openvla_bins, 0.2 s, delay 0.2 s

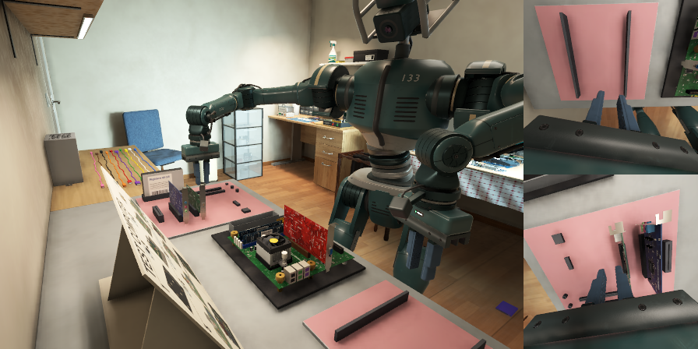R -194 19 988, 0 95 31, -85 16 -51, 18. L 277 161 527, 0 95 31, -29 -29 91, 24. Base. Camera 443, 1 -95 -31

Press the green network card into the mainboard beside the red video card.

119 138 131 128 128 128 41 128 128 128 128 128 128 55 128 128 128
